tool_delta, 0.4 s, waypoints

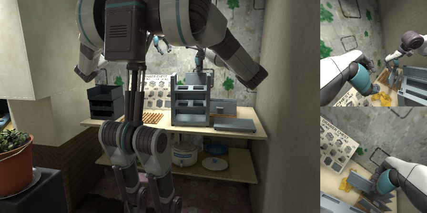R 269 190 1552, 1 100 0, 19 -1 98, 0, tips 22 48 153, 30 67 155, 7 68 154. L 36 34 1586, 44 89 -15, -78 29 -55, 44, tips 21 -26 154, 30 -90 155, 5 -91 155. Base. Camera 1253, -1 27 96, 100 3 0

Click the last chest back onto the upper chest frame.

R545450474501500498500t503524490i498484493m500493496 L500500500500500500501t500500500i500499500m500500500 B500500500
